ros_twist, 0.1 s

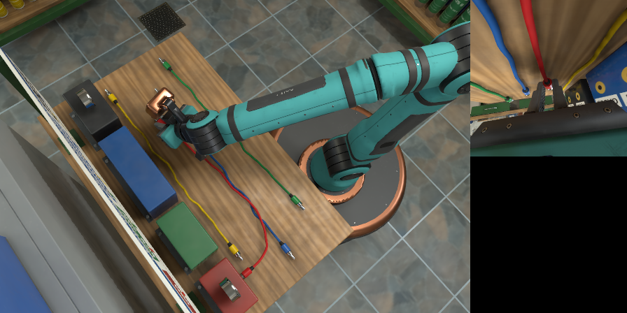R 464 -452 26, 7 -69 -72, 99 11 0, 15. Camera 694 -75 990, -29 -16 -94, -67 74 8

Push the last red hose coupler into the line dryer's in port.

twist: {linear: {x: 0.022, y: 0.112, z: 0.098}, angular: {x: 0.02, y: -0.02, z: 0.57}}
gripper: {position: 0.000}
